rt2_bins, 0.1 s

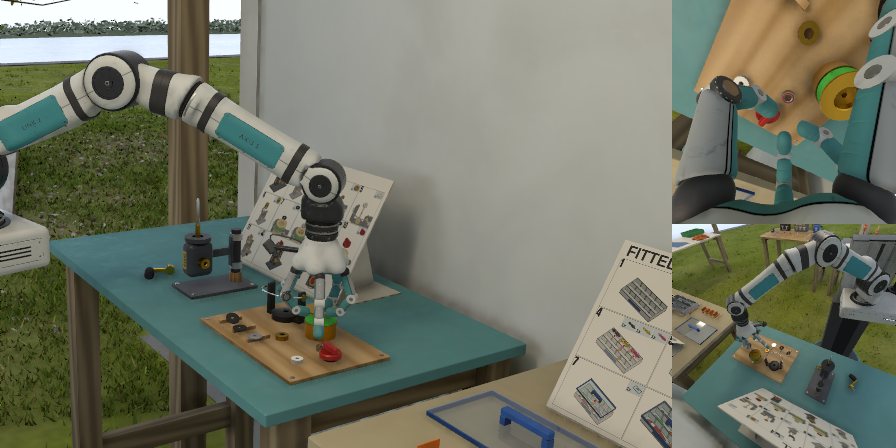R 436 -565 73, 1 2 -100, 88 -47 0, 30, tips 0 -23 133, 111 -36 131, 13 19 133, -13 19 133, -111 -36 131. Camera -685 -1595 655, 72 64 -26, 67 -74 4

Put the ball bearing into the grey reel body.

0 133 123 122 127 129 140 207 128 128 128 128 128 128 128 128 128 128 128 128 128 128 128
